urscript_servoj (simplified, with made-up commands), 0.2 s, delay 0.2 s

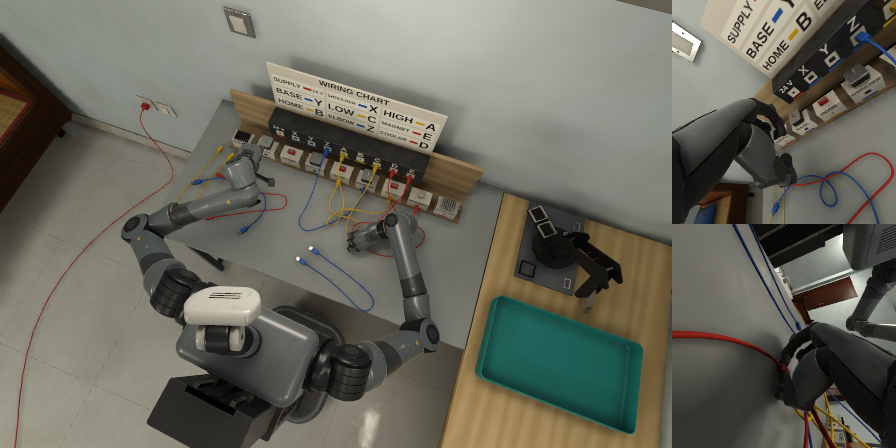R joints 31 39 -35 90 104 -87 -123, 488 -80 805, 15 53 -84, -85 50 16, 0, tips 17 33 107, 25 56 109, 6 44 64, -13 42 57. L joints 22 61 -23 131 27 -99 58, 529 297 1007, 1 21 -98, -96 -27 -7, 16, tips 17 -24 108, 26 -69 109, 6 -44 74, -13 -40 66. Torso joints 646. Base. Camera 95 -193 2108, 31 14 -94, 41 -91 0
right: servoj([0.5441, 0.6834, -0.6181, 1.5660, 1.8210, -1.5110, -2.1425])
right: rq_move(255)
right: set_thumb([0.017, 0.033, 0.107])
right: set_index([0.025, 0.056, 0.109])
right: set_middle([0.006, 0.044, 0.064])
right: set_ring([-0.013, 0.042, 0.057])
left: servoj([0.3768, 1.0650, -0.4004, 2.2915, 0.4749, -1.7303, 1.0084])
left: rq_move(213)
left: set_thumb([0.017, -0.024, 0.108])
left: set_index([0.026, -0.069, 0.109])
left: set_middle([0.006, -0.044, 0.074])
left: set_ring([-0.013, -0.040, 0.066])
set_torso([0.646])
set_base([0.000, 0.000, 0.0000])

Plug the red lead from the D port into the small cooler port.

right: servoj([0.4782, 0.8006, -0.5668, 1.7172, 1.8838, -1.5179, -2.1018])
right: set_thumb([0.019, 0.047, 0.101])
right: set_index([0.024, 0.042, 0.101])
right: set_middle([0.006, 0.045, 0.064])
left: servoj([0.3740, 1.0652, -0.4008, 2.2905, 0.4734, -1.7268, 1.0084])
left: rq_move(214)
left: set_thumb([0.017, -0.024, 0.107])
left: set_middle([0.006, -0.044, 0.075])
set_torso([0.647])
set_base([0.000, 0.000, 0.0002])
